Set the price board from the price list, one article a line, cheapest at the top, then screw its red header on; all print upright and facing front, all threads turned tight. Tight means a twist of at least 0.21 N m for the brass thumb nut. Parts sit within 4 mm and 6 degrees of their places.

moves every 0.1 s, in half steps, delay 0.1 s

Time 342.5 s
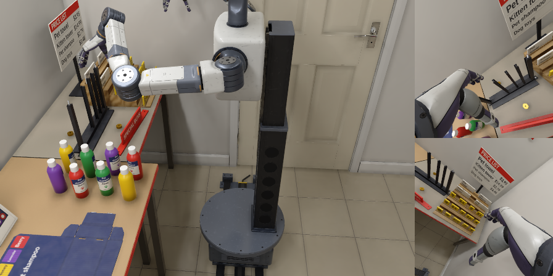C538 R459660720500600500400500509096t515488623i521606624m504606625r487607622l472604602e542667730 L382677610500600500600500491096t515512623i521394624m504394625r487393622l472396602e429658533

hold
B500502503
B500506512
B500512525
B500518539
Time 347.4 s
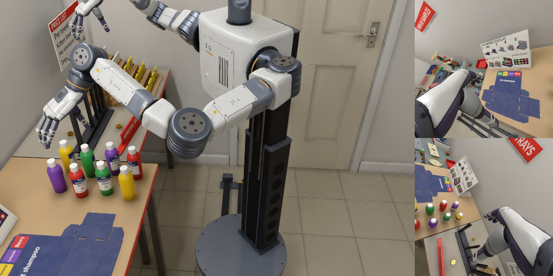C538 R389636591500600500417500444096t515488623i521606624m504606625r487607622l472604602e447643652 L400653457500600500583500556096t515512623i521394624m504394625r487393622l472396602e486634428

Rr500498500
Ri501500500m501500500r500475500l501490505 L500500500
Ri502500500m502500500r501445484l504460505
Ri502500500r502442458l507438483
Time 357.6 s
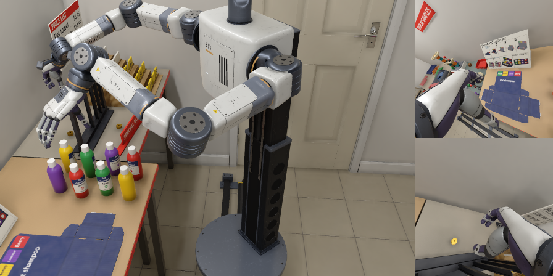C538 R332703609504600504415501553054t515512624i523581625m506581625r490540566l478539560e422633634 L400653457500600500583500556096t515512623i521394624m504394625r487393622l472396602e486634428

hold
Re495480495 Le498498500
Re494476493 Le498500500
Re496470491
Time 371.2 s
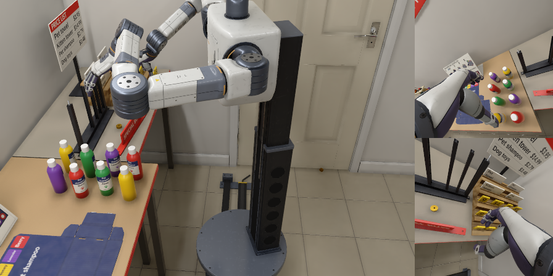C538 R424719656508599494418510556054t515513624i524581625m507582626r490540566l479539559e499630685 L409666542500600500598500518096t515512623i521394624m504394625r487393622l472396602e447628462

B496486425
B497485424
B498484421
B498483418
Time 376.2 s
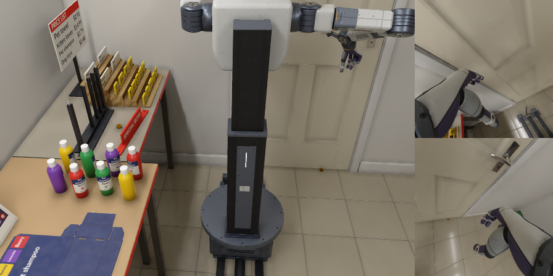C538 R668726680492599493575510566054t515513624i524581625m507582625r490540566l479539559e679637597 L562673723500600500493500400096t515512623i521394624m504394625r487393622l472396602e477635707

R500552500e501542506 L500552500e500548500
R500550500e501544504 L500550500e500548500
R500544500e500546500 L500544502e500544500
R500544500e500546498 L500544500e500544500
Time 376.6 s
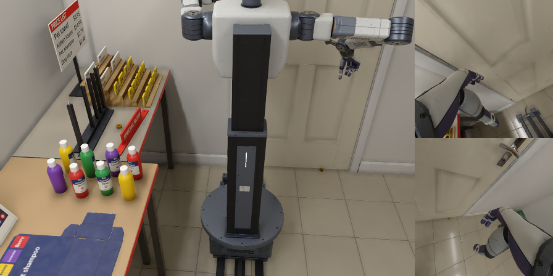C538 R668736680492599493574510566054t515513624i524581625m507582626r490540566l479539559e679646598 L562683723500600500493500400096t515512623i521394624m504394625r487393622l472396602e477645707

R502546500e500546498 L500544500e500544500
R502542500e500544498 L500542500e500544500
R500542500e500542500 L500542500e500542500
R500542500e500542500 L500542500e500542500
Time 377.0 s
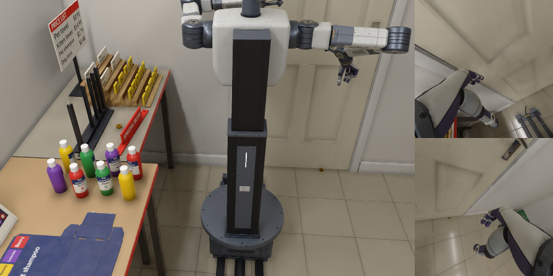C538 R668745680492599493575510566054t515513624i524581625m507582626r490540566l479539559e679655598 L562692723500600500493500400096t515512623i521394624m504394625r487393622l472396602e477653707

R500542500e500542500 L500542500e500542500
R500540500e500542498 L500540500e500542500
R500540500e500542500 L500540500e500542500
R500542500e500542500 L500542500e500542500
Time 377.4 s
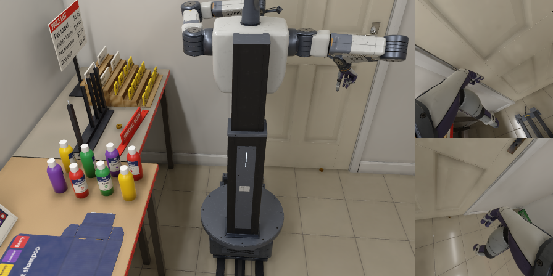C538 R668754680492599493575510566054t515513624i524581625m507582626r490540566l479539559e679663598 L562700723500600500493500400096t515512623i521394624m504394625r487393622l472396602e477662707

R500542500e500542500 L500542500e500542500
R500542500e500542500 L500542500e500540500
R500542500e500542500 L500542500e500542500
R500544500e500544500 L500544500e500544500
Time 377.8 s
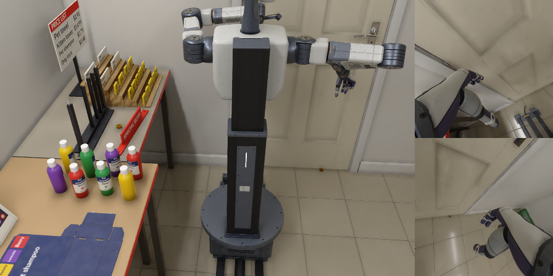C538 R668762680492599493575510566054t515513624i524581625m507582625r490540566l479539559e679672598 L562708723500600500493500400096t515512623i521394624m504394625r487393622l472396602e477670707

R500542500e500544500 L500544500e500544500
R500542500e500544500 L500542500e500542500
R500546500e500544500 L500546500e500544500
R500546500e500546500 L500546500e500546500
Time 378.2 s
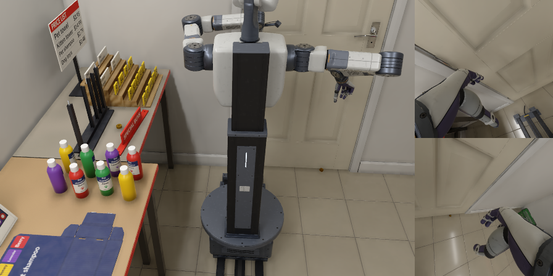C538 R668770680492599493575510566054t515513624i524581625m507582625r490540566l479539559e679680598 L562717723500600500493500400096t515512623i521394624m504394625r487393622l472396602e477679707

R500546500e500546500 L500546500e500546500
R500542500e500544498 L500542500e500544500
R500542500e500542498 L500542500e500542500
R500542500e500542500 L500542500e500542500
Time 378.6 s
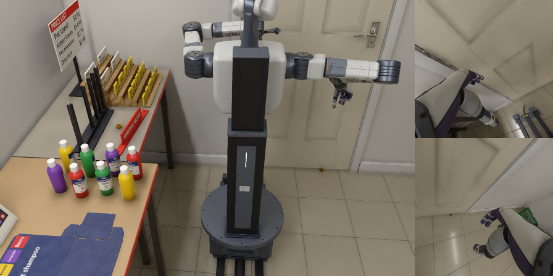C538 R668779680492599493575510566054t515513624i524581625m507582626r490540566l479539559e679689598 L562726723500600500493500400096t515512623i521394624m504394625r487393622l472396602e477688707

R500542500e500540500 L500542500e500542500
R500540500e500538500 L500540500e500540500
R500536500e500536500 L500536500e500536500
R500536500e500536500 L500536500e500536500
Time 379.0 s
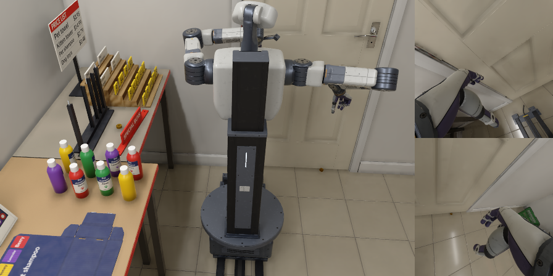C538 R668788680492599493575510566054t515513624i524581625m507582625r490540566l479539559e679697598 L562734723500600500493500400096t515512623i521394624m504394625r487393622l472396602e477696707

R500536500e500536500 L500536500e500536500
R500534500e500536500 L500534500e500534500
R500534500e500536498 L500534500e500534500
R500538498e500536500 L500536500e500536500
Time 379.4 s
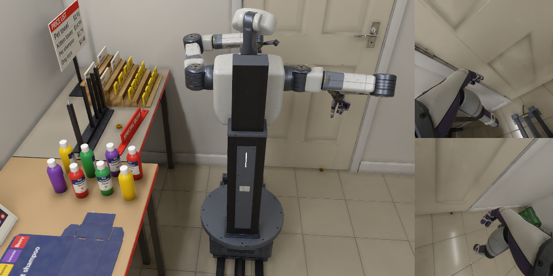C538 R668795681492599493575510566054t515513624i524581625m507582626r490540566l479539559e679705598 L562741723500600500493500400096t515512623i521394624m504394625r487393622l472396602e477703707

R500538500e500536500 L500536500e500538500
R500536500e500536500 L500536500e500536500
R500534500e500534500 L500534500e500534500
R500532500e500534500 L500534500e500532500
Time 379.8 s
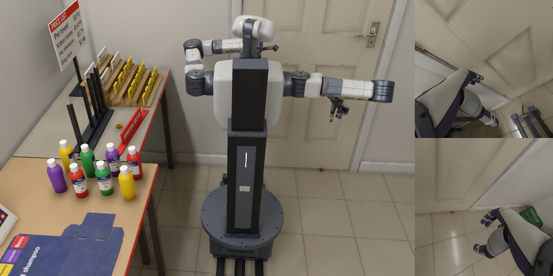C538 R668802681492599493575510566054t515513624i524581625m507582626r490540566l479539559e679712598 L562748723500600500493500400096t515512623i521394624m504394625r487393622l472396602e477710707

R500534500e500534500 L500536500e500534500
R500536500e500536500 L500536500e500536500
R500538500e500536500 L500536500e500538500
R500536500e500536500 L500534500e500536500
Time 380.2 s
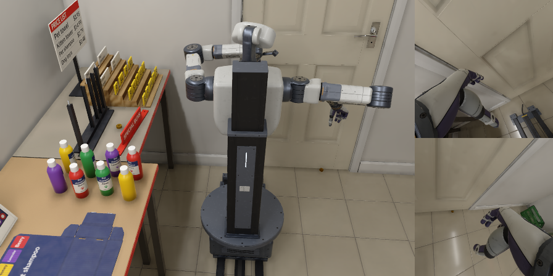C538 R668809680492599493575510566054t515513624i524581625m507582626r490540566l479539559e679719598 L562756723500600500493500400096t515512623i521394624m504394625r487393622l472396602e477717707

R500534500e500534500 L500534500e500534500
R500530500e502534500 L500532500e502532501
R500526500e499538494 L500528500e500532500
R500520500e498532492 L500520500e500524500
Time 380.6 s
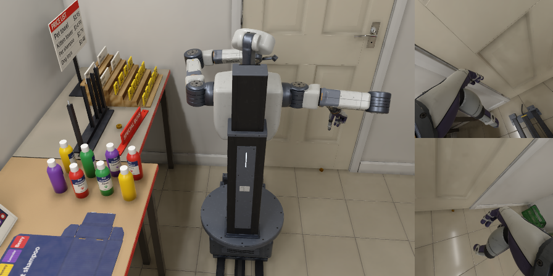C538 R668816680492599493575510566054t515513624i524581625m507582625r490540566l479539559e679725598 L562762723500600500493500400096t515512623i521394624m504394625r487393622l472396602e477724707

R500510500e499518496 L500510500e502514500
hold
hold
hold
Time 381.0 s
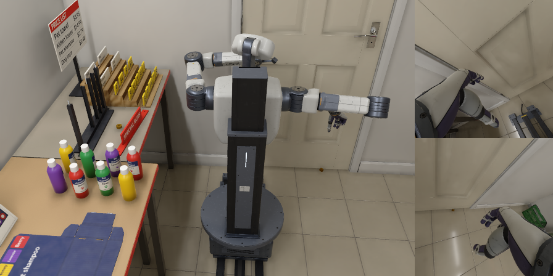C538 R668818680492599493575510566054t515513624i524581625m507582626r490540566l479539559e679730597 L562765723500600500493500400096t515512623i521394624m504394625r487393622l472396602e478727707

R500504500
R500506500 L500506500
R500512500e500512500 L500512500e500512500
R500518500e500522498 L500520500e500520500
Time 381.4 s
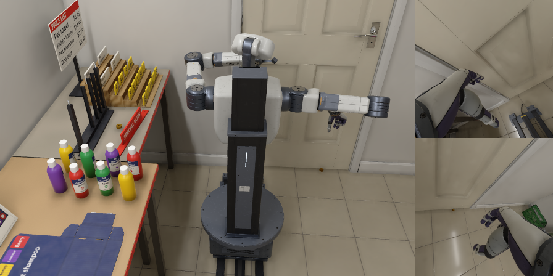C538 R668819680492599493575510566054t515513624i524581625m507582626r490540566l479539559e679730597 L562765723500600500493500400096t515512623i521394624m504394625r487393622l472396602e478727707

R500526500e500530498 L500526500e500526500
R500532502e500532500 L500530500e500532500
R500540500e500538502 L500538500e500538500
R500546500e500542502 L500548500e500544500
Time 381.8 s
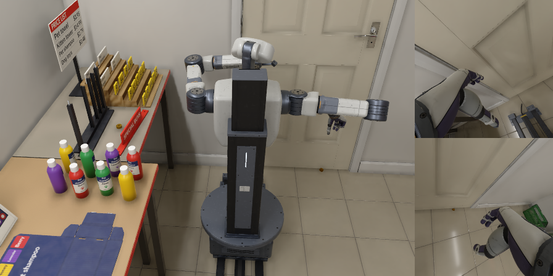C538 R668823680492599493575510566054t515513624i524581625m507582626r490540566l479539559e679735597 L562770723500600500493500400096t515512623i521394624m504394625r487393622l472396602e477732707

R500552500e501544504 L500552500e500548500
R500552500e501546506 L500554500e500550500
R500552500e501546504 L500552500e500550500
R500548500e500546500 L500548500e500548500
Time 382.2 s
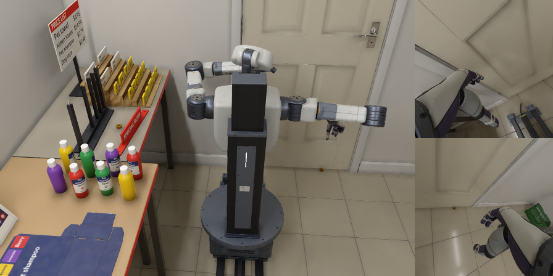C538 R668833680492599493575510566054t515513624i524581625m507582626r490540566l479539559e679743598 L562780723500600500493500400096t515512623i521394624m504394625r487393622l472396602e477741707

R500548500e500546500 L500548500e500548500
R500546500e500546500 L500546500e500546500
R500542500e500544498 L500542500e500542500
R500544500e500544500 L500542500e500542500
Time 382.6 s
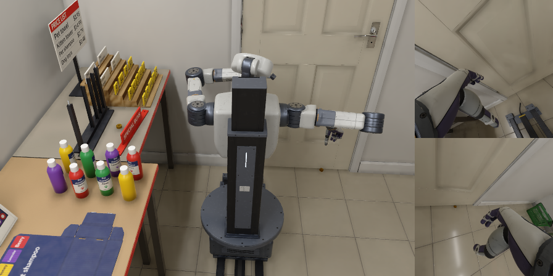C538 R668843680492599493575510566054t515513624i524581625m507582625r490540566l479539559e679752598 L562790723500600500493500400096t515512623i521394624m504394625r487393622l472396602e477751707

R500542500e500542498 L500542500e500542500
R500542500e500540500 L500542500e500542500
R502538500e500538498 L500538500e500538500
R502536500e500536498 L500534500e500536500
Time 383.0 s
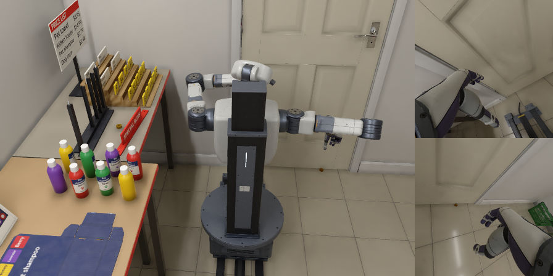C538 R668851681492599493575510566054t515513624i524581625m507582625r490540566l479539559e679761598 L562798723500600500493500400096t515512623i521394624m504394625r487393622l472396602e477759707

R500532500e500534498 L500534500e500534500
R500532500e500532500 L500534500e500534500
R500534500e501532504 L500534500e498534500
R500536500e500534502 L500534500e500534500
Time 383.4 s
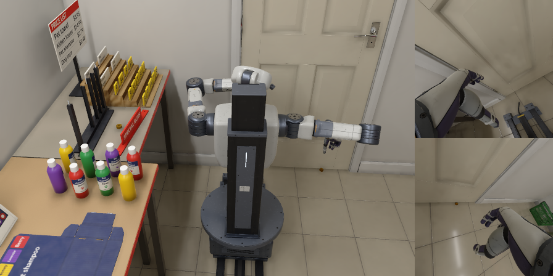C538 R668858680492599493575510566054t515513624i524581625m507582625r490540566l479539559e679768598 L562805723500600500493500400096t515512623i521394624m504394625r487393622l472396602e477766707

R498536500e500536500 L500534500e500534500
R500534500e500536498 L500534500e500534500
R500534500e500534498 L500534500e500536502
R500534500e502534501 L500536500e498536500
